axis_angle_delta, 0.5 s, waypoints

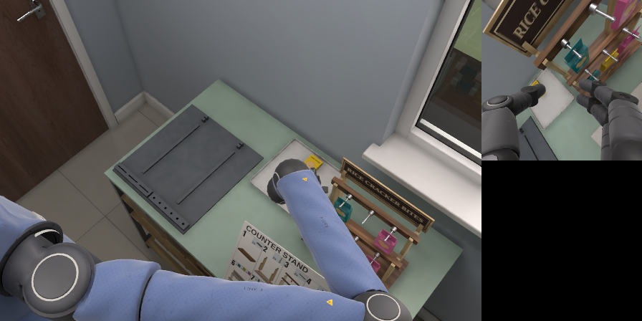R 702 -484 301, 53 -20 -82, -80 -45 -40, 58, tips 0 -41 176, 15 39 178, -15 39 178. Base. Camera 19 -694 1620, 43 31 -85, 52 -85 -4

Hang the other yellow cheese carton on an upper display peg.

position: 5.1 3.3 -4.7; rotation: 0.54 -0.14 -0.83 34.0; gripper: 5.8; thumb: 0.0 0.0 0.0; index: 0.0 0.0 0.0; middle: 0.0 0.0 0.0
